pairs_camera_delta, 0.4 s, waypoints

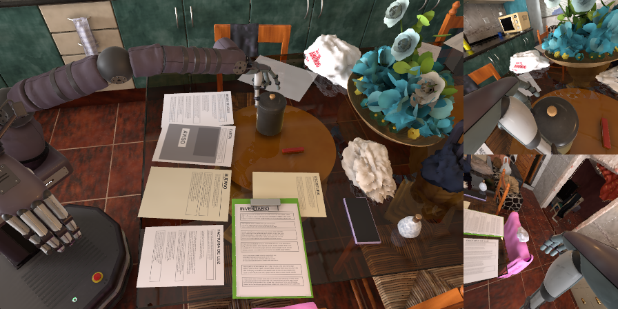R -339 115 624, 0 64 77, 79 47 -39, 114, tips 15 -24 137, 21 109 141, 4 109 141, -13 110 136, -28 111 118. L 135 -221 1244, 32 79 53, -64 59 -49, 82, tips 15 25 137, 15 -109 141, 7 -35 79, -9 -32 70, -22 -32 62. Camera 968, 0 -64 -77

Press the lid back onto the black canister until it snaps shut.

R: position x=+0 y=+0 z=+0 rotation rx=+0.0 ry=+0.1 rz=-0.1 | L: position x=-78 y=-37 z=-67 rotation rx=+0.0 ry=+0.0 rz=+0.1 grip=-1 thumb thumb_x=+0 thumb_y=+0 thumb_z=+0 index index_x=+0 index_y=+1 index_z=+0 middle middle_x=+0 middle_y=+0 middle_z=+0 ring ring_x=+0 ring_y=+0 ring_z=+0 little little_x=+0 little_y=+0 little_z=+0
